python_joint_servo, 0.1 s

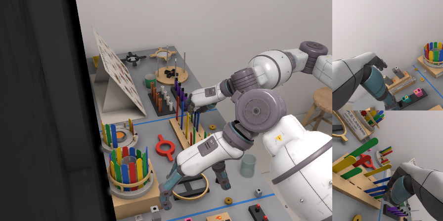R joints -11 86 56 122 42 -76 33, 649 -619 100, 9 -51 -86, 97 -14 18, 0, tips 21 43 153, 24 71 155, 9 54 92. L joints 138 16 -67 78 63 -99 55, 858 -54 331, 0 0 -100, -100 0 0, 119, tips 22 14 152, 30 -130 154, 6 -130 154. Torso joints 274. Base. Camera 1068 451 975, -21 -77 -61, -96 27 -1
right.servo_j([-0.191, 1.509, 0.970, 2.128, 0.729, -1.319, 0.571])
right.gripper.move(0.000)
right.move_thumb(0.021, 0.043, 0.153)
right.move_index(0.024, 0.071, 0.155)
right.move_middle(0.009, 0.054, 0.092)
left.servo_j([2.417, 0.275, -1.167, 1.368, 1.099, -1.737, 0.968])
left.gripper.move(0.119)
left.move_thumb(0.022, 0.014, 0.152)
left.move_index(0.030, -0.130, 0.154)
left.move_middle(0.006, -0.130, 0.154)
torso.move(0.274)
base.move(0.000, 0.000, 0.000)

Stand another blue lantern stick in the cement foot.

right.servo_j([-0.197, 1.505, 0.957, 2.131, 0.714, -1.307, 0.582])
right.move_thumb(0.021, 0.046, 0.153)
right.move_index(0.025, 0.065, 0.155)
right.move_middle(0.009, 0.054, 0.093)
